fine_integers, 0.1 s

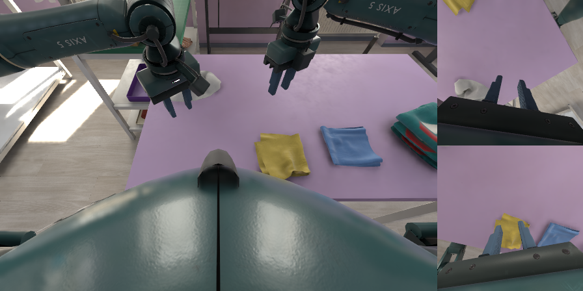R 488 -162 992, 1 0 -100, 50 -87 0, 34. L 414 94 990, 13 1 -99, -56 82 -7, 34. Base. Head 0 57. Camera 99 0 1309, 54 0 -84, 0 -100 0
48844,-16165,99203,30336,8112,138,3378,41399,9361,99020,-8967,28760,-495,3377,0,0,0,-10,9995

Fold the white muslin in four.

48877,-16153,99190,30336,8111,134,3378,41404,9349,98984,-8971,28764,-493,3377,12,2618,1,-10,9990
